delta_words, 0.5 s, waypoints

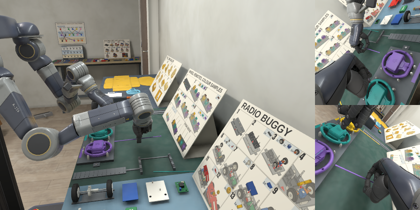R -81 433 771, -1 100 9, -7 -9 99, 0, tips 17 39 105, 19 51 107, 6 45 62, -10 43 56, -22 41 51. L -232 375 835, 1 100 0, -94 0 34, 0, tips 21 -44 80, 17 -48 125, 6 -43 75, -10 -40 66, -22 -39 60. Base. Camera 473, -1 34 94, 100 2 0

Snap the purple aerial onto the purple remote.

R left 42 down 8 near 7 cw 3 tipright 1t501508496i502492495m500499500r500500500l500500500 L right 17 down 23 near 64 ccw 10 tipright 13t500501500i500499501m500500500r500500500l500500500 B500500500
